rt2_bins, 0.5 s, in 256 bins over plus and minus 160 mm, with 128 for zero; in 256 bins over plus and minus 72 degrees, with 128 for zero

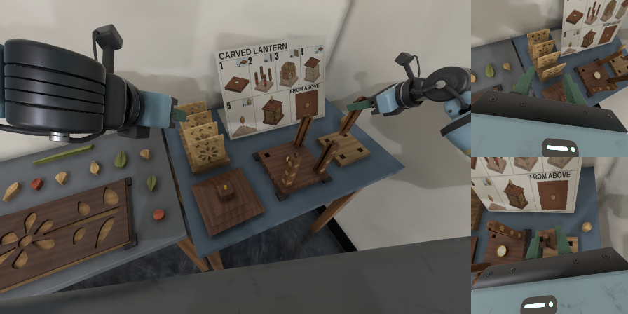R 614 -435 175, 63 34 -70, 47 -88 0, 23. L 489 91 296, 68 -22 -70, -31 -95 -1, 55. Base. Head -7 52. Camera 166 -9 551, 61 -7 -79, -12 -99 0

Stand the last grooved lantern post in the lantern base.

0 90 182 130 127 128 163 255 128 128 128 128 128 128 127 128 128 128 128 128
